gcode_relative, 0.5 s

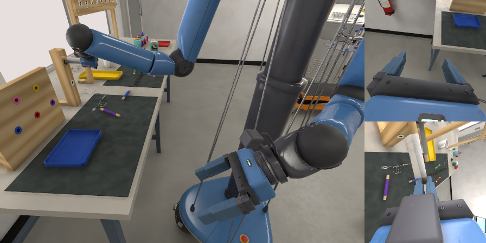R 342 -598 243, -40 -73 -55, -43 -38 82, 11. L 460 66 158, 59 -57 -57, -75 -66 -11, 94. Base. Camera 663 177 489, -62 -54 -57, -68 73 4

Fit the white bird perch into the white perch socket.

T1 G91 G1 X-2.1 Y-17.7 Z-42.6 A4.4 B4.9 C-9.2 S0.0
